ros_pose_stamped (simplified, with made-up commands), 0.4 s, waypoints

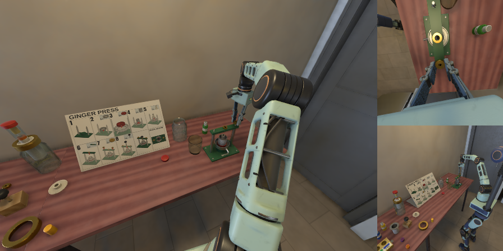R 559 -307 1132, 0 -1 -100, 95 30 0, 26. Base. Camera 4 114 1574, 78 -19 -60, -24 -97 0
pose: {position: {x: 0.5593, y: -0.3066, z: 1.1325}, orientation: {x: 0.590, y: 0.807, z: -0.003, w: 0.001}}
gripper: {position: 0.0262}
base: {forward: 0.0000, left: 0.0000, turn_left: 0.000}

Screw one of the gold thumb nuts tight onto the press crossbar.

pose: {position: {x: 0.5598, y: -0.3070, z: 1.1237}, orientation: {x: 0.590, y: 0.807, z: -0.003, w: 0.001}}
gripper: {position: 0.0216}
base: {forward: 0.0000, left: 0.0001, turn_left: 0.000}
